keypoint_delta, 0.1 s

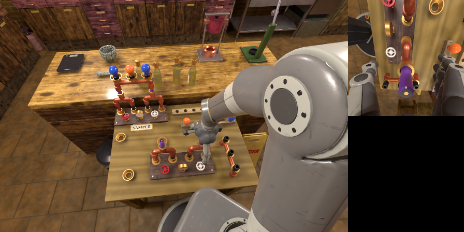R 135 717 332, -1 100 0, -10 -1 100, 148, tips 0 -86 178, 30 91 178, 0 85 179, -30 91 178. Base. Head 32 55. Camera 922, 0 82 57, 100 0 0

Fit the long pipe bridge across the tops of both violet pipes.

R501499500500500496499500505t500500498i500495500m500498499r500495500 B500500500 E499500
